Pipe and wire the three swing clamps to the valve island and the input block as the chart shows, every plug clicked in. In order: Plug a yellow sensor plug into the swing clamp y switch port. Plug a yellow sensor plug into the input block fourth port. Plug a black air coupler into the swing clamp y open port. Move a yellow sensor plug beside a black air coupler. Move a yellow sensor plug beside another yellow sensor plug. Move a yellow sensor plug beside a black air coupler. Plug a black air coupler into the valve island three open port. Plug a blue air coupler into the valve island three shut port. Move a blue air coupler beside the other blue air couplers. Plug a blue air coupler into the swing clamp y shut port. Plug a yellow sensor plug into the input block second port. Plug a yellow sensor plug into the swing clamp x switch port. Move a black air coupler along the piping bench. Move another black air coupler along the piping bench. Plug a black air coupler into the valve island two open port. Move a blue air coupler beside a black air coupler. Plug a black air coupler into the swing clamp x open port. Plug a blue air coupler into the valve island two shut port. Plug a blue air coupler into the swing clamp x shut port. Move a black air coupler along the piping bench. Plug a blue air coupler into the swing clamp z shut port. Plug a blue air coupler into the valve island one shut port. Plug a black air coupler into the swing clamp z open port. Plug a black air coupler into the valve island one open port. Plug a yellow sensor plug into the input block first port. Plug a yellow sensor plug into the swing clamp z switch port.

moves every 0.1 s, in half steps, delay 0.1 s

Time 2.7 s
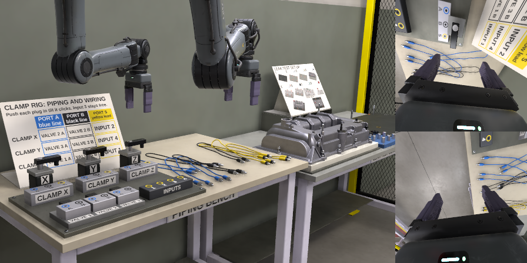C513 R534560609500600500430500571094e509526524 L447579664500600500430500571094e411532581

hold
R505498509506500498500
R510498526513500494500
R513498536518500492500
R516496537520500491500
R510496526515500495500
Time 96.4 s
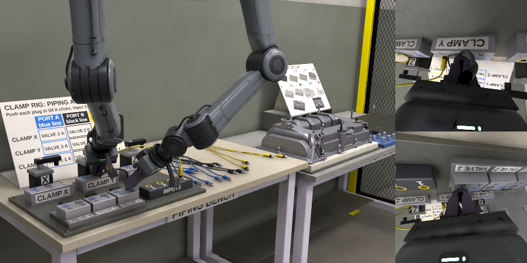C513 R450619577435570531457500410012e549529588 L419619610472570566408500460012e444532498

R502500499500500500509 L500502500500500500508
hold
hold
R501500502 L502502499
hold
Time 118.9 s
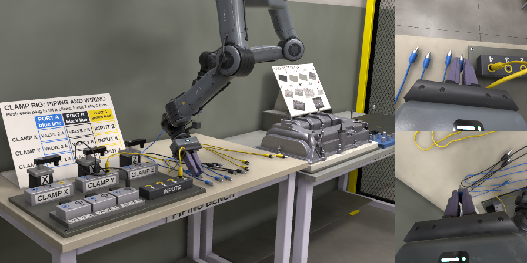C513 R500590724479597489545500411012e598525753 L502624626543571444421500439012e529528611

L529482539498514501500
L537496549498518501500
L538506555500522500500
L538510555502522499500
L532512549502518499500
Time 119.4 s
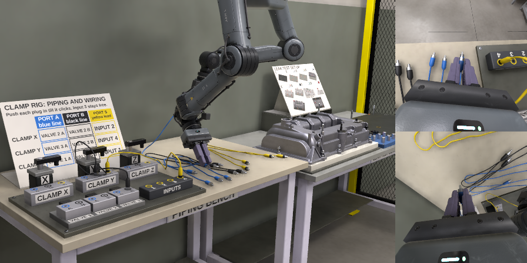C513 R500590724479597489545500411012e598525753 L510620637533571438412499452012e531528612

L517520528500512500500
L498528507500508500500
L486534488
L482536483
L485534486
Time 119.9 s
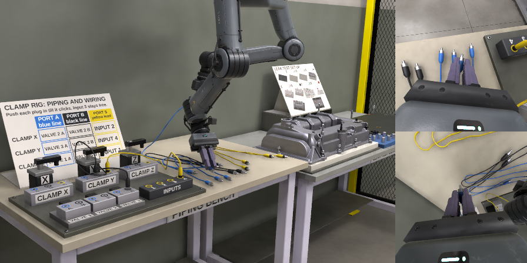C513 R500590724479597489545500411012e598525753 L513626642526571434407500462012e524530616

L489530493
L495516497
hold
L502500499
hold
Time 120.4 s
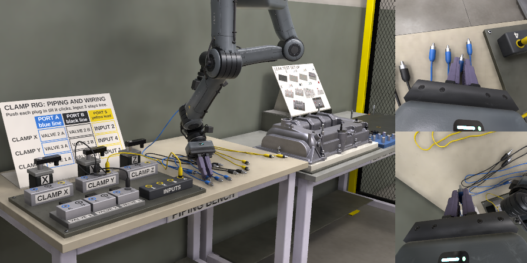C513 R500590724479597489545500411012e598525753 L511632640527571435407500462012e520531618

hold
hold
hold
hold
L500500500500500500514
L500500500500500500508
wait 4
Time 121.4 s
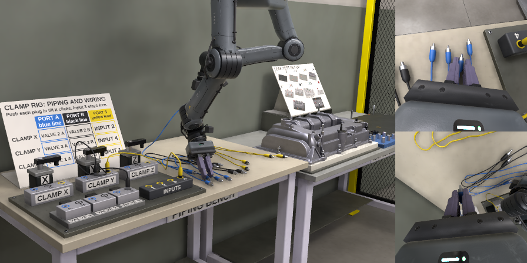C513 R500590724479597489545500411012e598525753 L511632640527571435407500462020e520531617

hold
hold
hold
hold
hold
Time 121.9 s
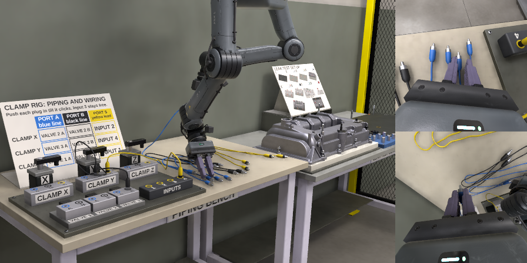C513 R500590724479597489545500411012e598525753 L511632640527571435407500462020e520531617

hold
L501488502
L501468502
L497458503500496500500
L490464507500488500500
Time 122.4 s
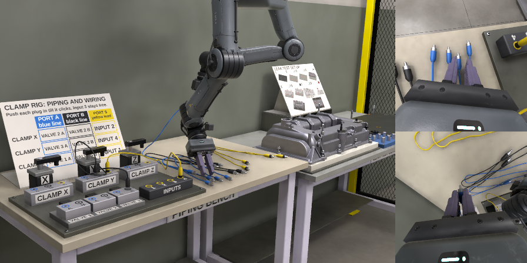C513 R500590724479597489545500411012e598525753 L511629640527571435407500462020e522530616

L480476515503480501500
L470488524503472503500
L465496530504466505500
L464498532504464505500
L464498532504462505500
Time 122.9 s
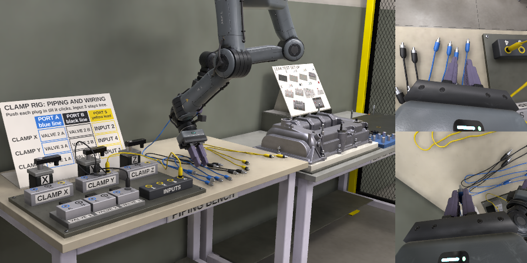C513 R500590724479597489545500411012e598525753 L505623645538573444418499443020e527530619

L462498533504464505500
L462498533504464505500
L462498533504464505500
L462498533504464505500
L462498533504464505500
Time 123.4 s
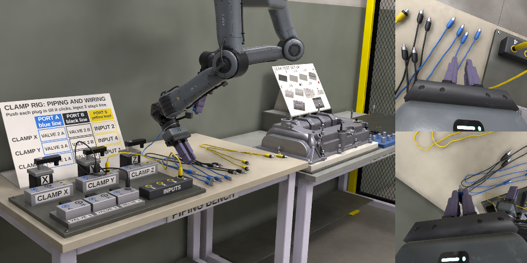C513 R500590724479597489545500411012e598525753 L494622654552577463444499417020e526532630

L465500528504468505500
L473500521503476503500
L484498516503484501500
L492500507
hold
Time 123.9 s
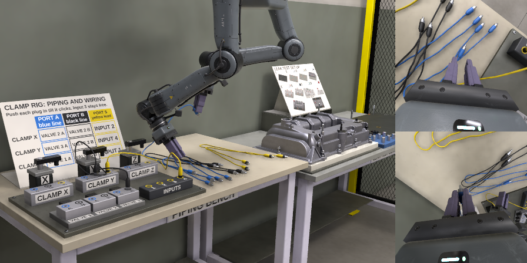C513 R500590724479597489545500411012e598525753 L486622661557580480467500405020e523532637

hold
hold
hold
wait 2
L508504498499508498500
L515508493496516495500
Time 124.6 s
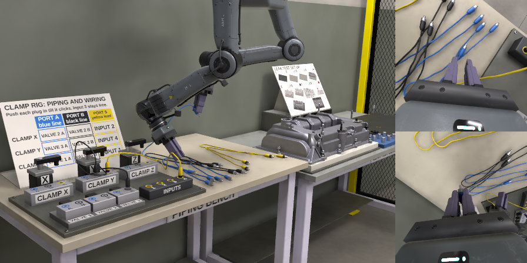C513 R500590724479597489545500411012e598525753 L486622661557580480467500406020e523532637

L518510490496518493500
L518510490496520493500
L520512491496522493500
L520512491496522493500
L518512490496520493500
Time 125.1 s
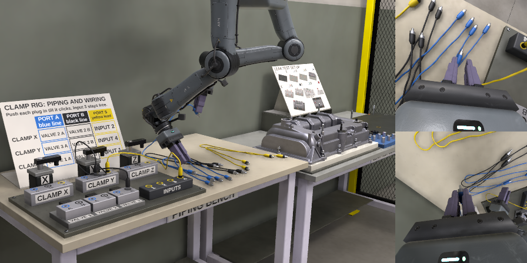C513 R500590724479597489545500411012e598525753 L491625659557575466449499414020e520532635

L518512490498520492500
L515514493498516494500
L511516494499510496500
L507520496499506498500
L505520496500502500480
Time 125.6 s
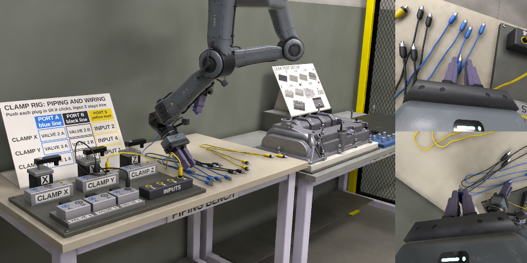C513 R500590724479597489545500411012e598525753 L495630657555571456437500422020e516532635

L502514499
L500506500
L500502500500500500500
hold
hold
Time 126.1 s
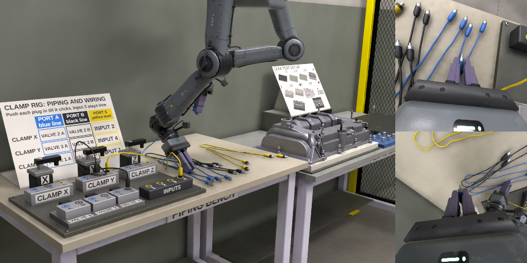C513 R500590724479597489545500411012e598525753 L496632656555571455437500423012e513532636

hold
hold
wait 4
L500498500
L501492502501500502500
L501476502504500507500
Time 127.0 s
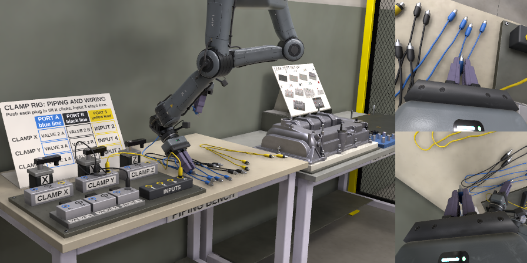C513 R500590724479597489545500411012e598525753 L496632657555571455437500423012e514532636

R501498502 L503460501510500512500
R507496508501508502500 L502452499512500513500
R514490519501516502500 L500450500513500515500
R523484533499522504500 L492450502515498520500
R529480539499530504500 L488450502517496526500e558486465
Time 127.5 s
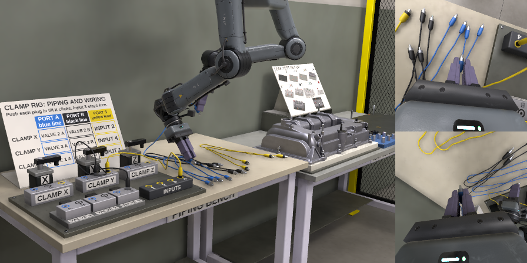C513 R502588727476597491537500407012e600524755 L496620657545582464437500422012e528531627

R532478542500534506500 L485450500519494528500e556484464
R531476545500534506500 L482448502519494528500
R533478544500532506500 L482448502519494528500
R533478544501532504500 L482450502519494528500
R533478544501534504500 L482450502519494528500
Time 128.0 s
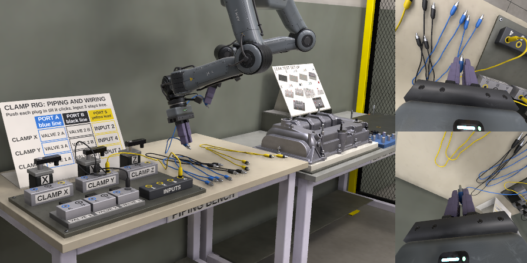C513 R511582739470595499507501400012e612515765 L491605658522596482442498419012e543526616

R531478545500534506500 L482448502519496528500
R531478545500532506500 L482448502519496528500
R530478543499530504500 L480446502520494529500
R523484535501526504500 L480446502520494529500
R515490522501518504500 L480446502519496528500
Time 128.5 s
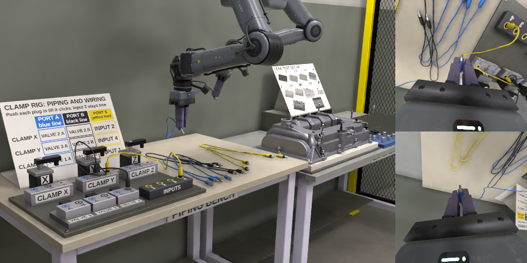C513 R520576751466594508476500403012e621505773 L486590658495600500446498416012e547518596

R506494513501508502500 L482448504519496526500e401438378
L485450505519496526500e375432395
L485456500515496522500e380442425
L486464496512496519500e414460460
L491478499508496512500e457482484
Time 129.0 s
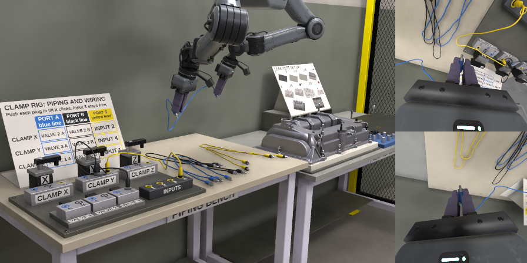C513 R521575753466593510470500405012e623502774 L481577659472595516450500413012e519502567

L495492497
hold
hold
hold
hold
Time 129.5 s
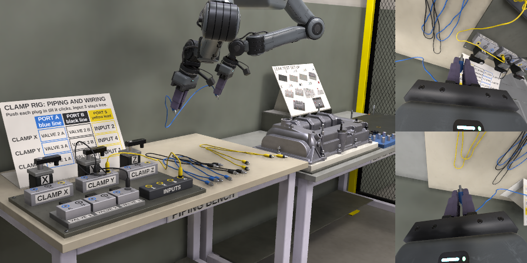C513 R521575753466593510470500404012e623503774 L481575659469593517451500413012e514500565

hold
R499502498
hold
hold
hold
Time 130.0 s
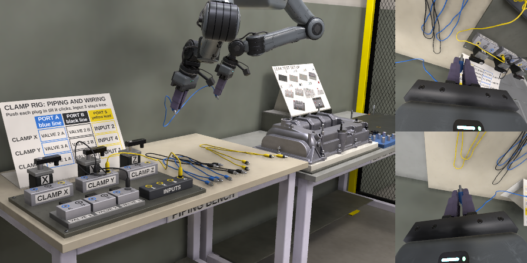C513 R521575753466593510470500404012e623503773 L481575659469593517451500413012e514500565

B500503499
B499507498
B497513496
B496520493
B495527491
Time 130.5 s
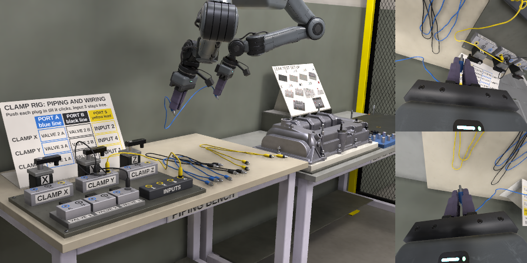C513 R521575749466593511470500405012e622503770 L479575655469593518450500413012e513500563

B494533489
B493538487
B492543486
B491548484
R499500498 B490552482
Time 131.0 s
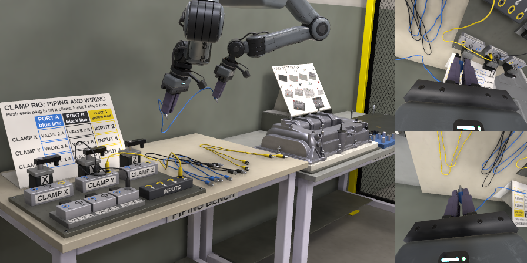C513 R519575730466593512465500406012e622503748 L473575638470593519446500416012e503500545

B489556481
B489559480
B489563479
B488566478
B487567478
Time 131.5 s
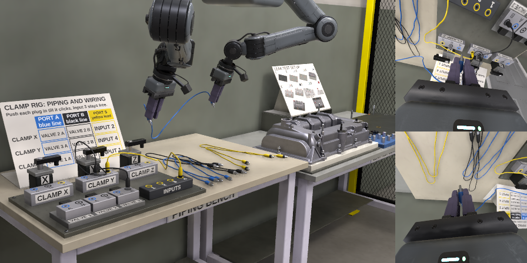C513 R514575699467593515458500409012e618503710 L461575612471593521440500420012e484500518

B487568477
B488569477
B488570477
B488569477
B488568477
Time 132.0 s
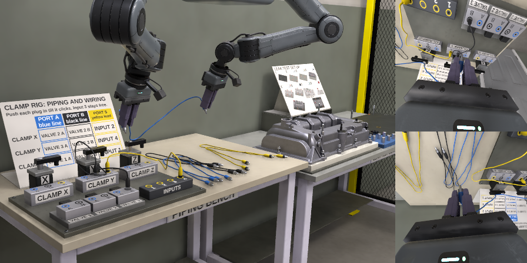C513 R506575664469593518450500414012e611503666 L445575581473593524433500426012e460500486

B488566477
B488564478
B488562480
B489558481
B490554482
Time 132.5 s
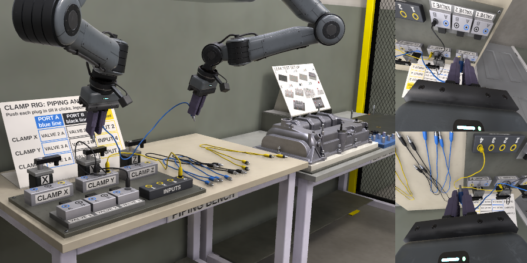C513 R495575632471593520443500418012e600503625 L428575555475593526427500432012e434500458

B491550483
B492545484
B492540486
B493535489
B494529491
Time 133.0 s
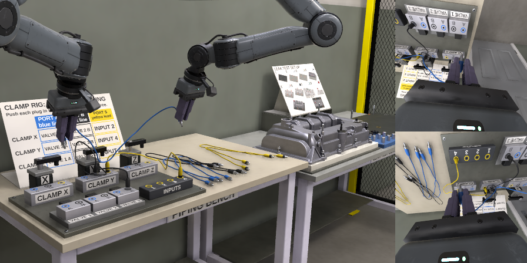C513 R486575610472593522438500422012e589503595 L414575537477593527423500436012e413500439

B496523492
B497517494
B498511496
hold
hold
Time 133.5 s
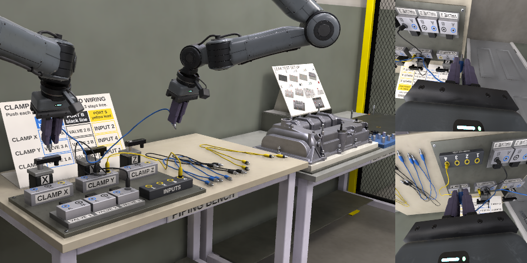C513 R482575602472593523436500423012e584503582 L408575530478593528421500438012e404500432

hold
hold
hold
hold
hold
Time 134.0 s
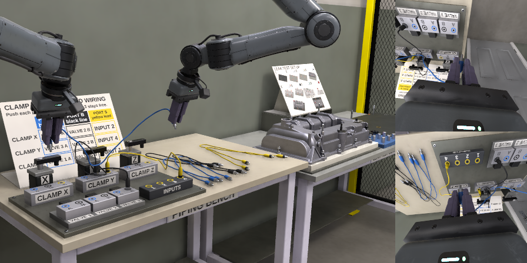C513 R482575602472593523436500423012e584503582 L409575531478593528421500438012e404500432

hold
hold
hold
R486506490501498504500 L500504519503504501500
R472512477504496507500 L501510542507508502500
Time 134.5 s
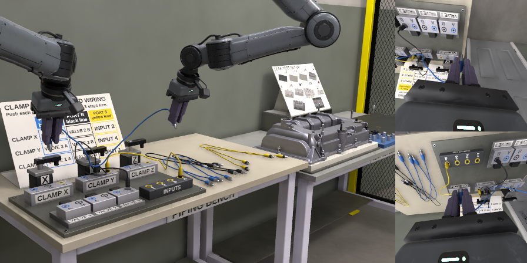C513 R482575602472593523436500423012e584503582 L409575531478593528421500439012e404500432

R458516465507492510500 L501516565510512505500
R445522452511488513500 L503520583514516506500
R434528445512488517500 L505522597516520505500
R427530441512488519500 L505522601516522505500
R426528439512486519500 L504524606517522507500
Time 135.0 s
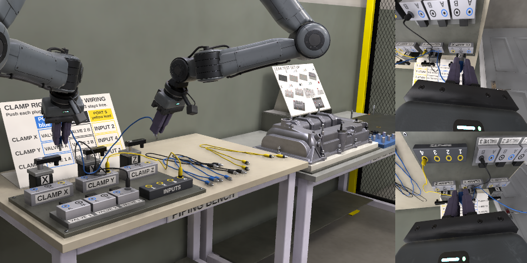C513 R467582589458587527443499418012e575511575 L409580553478588542413502451012e407511442

R426528439512486519500 L504524606517522507500
R429530441512488519500 L506524605519522507500
R433530441510488518500 L505524603519522507500
R448534454509488514500 L505524603516522505500
R465540469506492511500 L507524601516520505500
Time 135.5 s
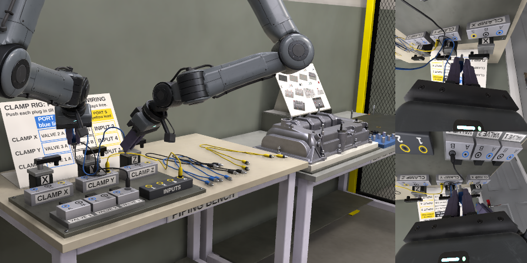C513 R447590573441574531454500411012e562519565 L410587582483578560405502470012e409523460

R480546483502496506500 L506530584514518506500
R490552488501498502500 L505538561509514503500
R494556495501498502500 L501546537507508502500
R499558498 L502552518504504501500e501506531
R502550499 L502558508
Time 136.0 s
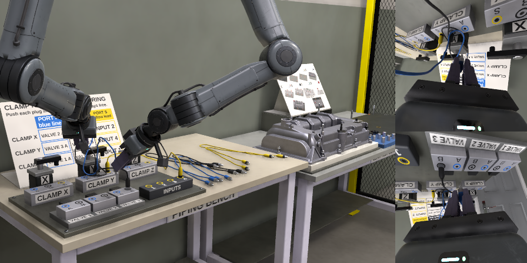C513 R443604570436571531457500410012e555523564 L411598600488571570402501483012e410528476

R500536500 L499560503
R501518502 L499554498
R500504500 L501540497
L502520499
R500500500 L500506500
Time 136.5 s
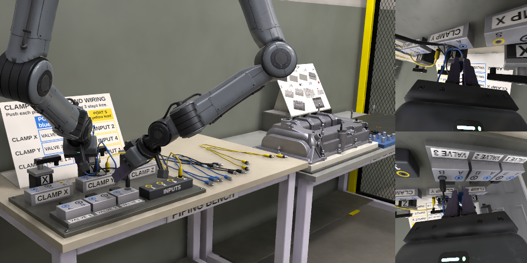C513 R443611570436571530457500410012e551525564 L411611601489571570401501483012e412529483

hold
hold
hold
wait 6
R501510502 L500510500
R503520501 L502520499501502502500
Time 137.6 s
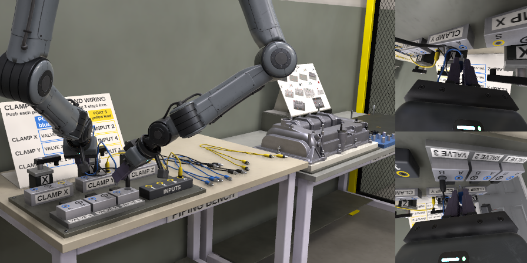C513 R443611570436571530457500410012e551525564 L411612601489571570401501483012e412530483

R500520500 L503520501
R500516500 L500516500500500500500
R500510500 L498510501
hold
hold
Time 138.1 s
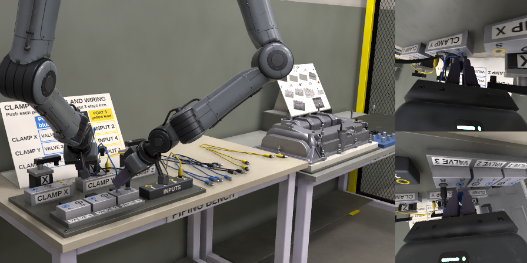C513 R443615570436571530457500410012e549525564 L411616601489570570401501484012e413530485

hold
hold
R500506500 L500506500
R500512500 L500512500
hold
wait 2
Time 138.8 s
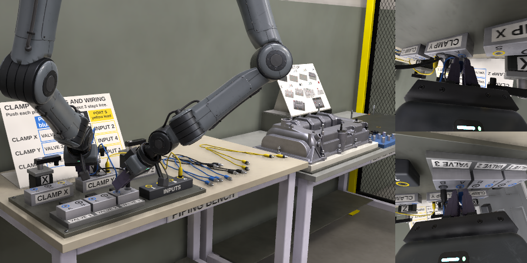C513 R443617570436571530457500410012e549526564 L411617601489570570401501484012e414530486

R500508500 L500508500
R500514500 L500514500
R500516500e489506506 L500518500
R500518500e490506507 L500520500
hold
R500510500 L501512497
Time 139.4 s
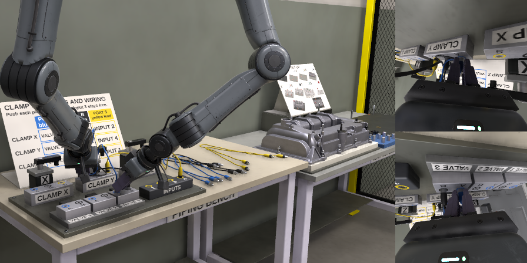C513 R443619570436570531457500410012e547526564 L411619601489570571401501484012e414530487

hold
hold
R500504500499500498515 L501506497498500501515
R502500499500500500508 L501502497500500500508
L501500497
hold
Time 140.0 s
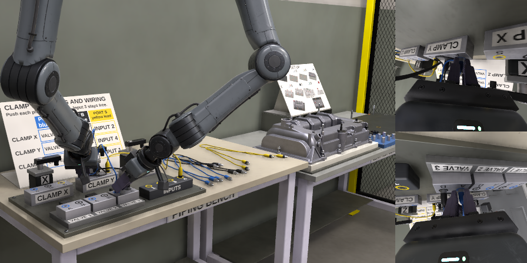C513 R443619570436570531457500410024e547526564 L411619601488569572401500484012e415531487

hold
hold
hold
R502496499 L499496496
R511482494 L500482487
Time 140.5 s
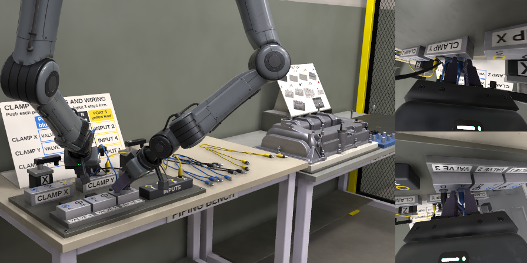C513 R443618570436570531457500410020e548526564 L412619601489569571401501484020e415530487

R520468490 L503466476
R526458488 L506456471500498500500
R524450488 L504450472500494500500
R518438492 L500440481500486500500e502492460
R513426496 L496430489500476500500e514496470
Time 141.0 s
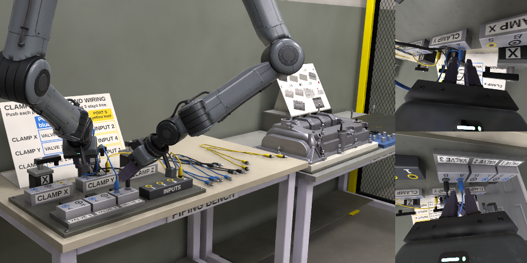C513 R449607567436570531457500410020e556523564 L412608594486569571402501480020e413529476

R509420501499500498500 L496424495500468500500e528502481
R511422507499500496500 L497426490498468501500
R521436519495502491500 L500438475493472498500
R534454529493502483500 L502454453488480495500
R546472540489502478500 L507470429483490493500
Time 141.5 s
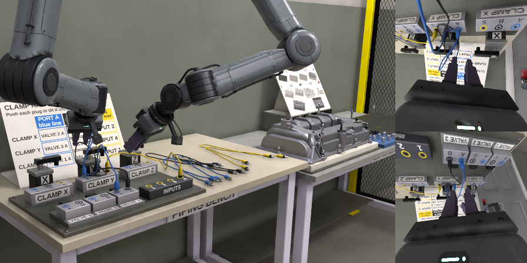C513 R454587569440575529457500410020e566517565 L412588589470572562411501455020e419528470

R555486548485502473500 L508484407478496490500
R562492552487504471500 L512492398476500489500
R563494554486504469500e523486545 L513496393473502488500
R562496552484502469500e523484552 L512496391473502488500
R560494552485502471500e526478536 L513494393473504488500
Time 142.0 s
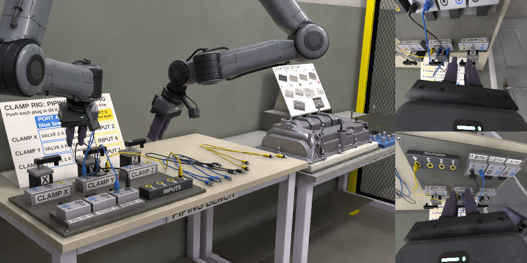C513 R470583583463591518454500411020e574512574 L415584562477587544411500453020e418522454

R553494542488502474500 L514496391473504488500
R539494532491502480500 L513496393475502487500
R522498518494502489500e504494461 L511496408477502488500
L509496430482502491500
L505498463490500495500
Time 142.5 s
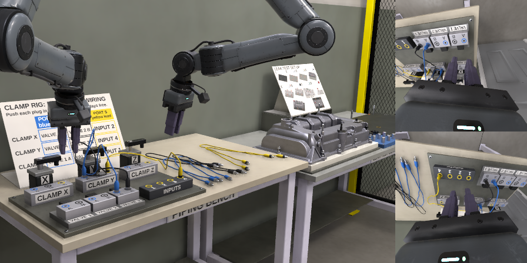C513 R481582592480597510453500412020e579508573 L418582535489597523410500456020e421509435

hold
L498500501
R500500500
B500499500
B501496500
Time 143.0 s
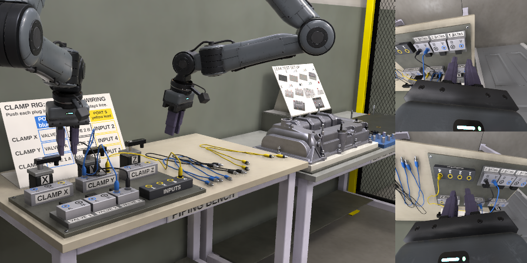C513 R481582592480597511453500412020e579508573 L419582532490597520410500456020e425507433

B502491500
B503484501
B504477501
B505471501
B507465502
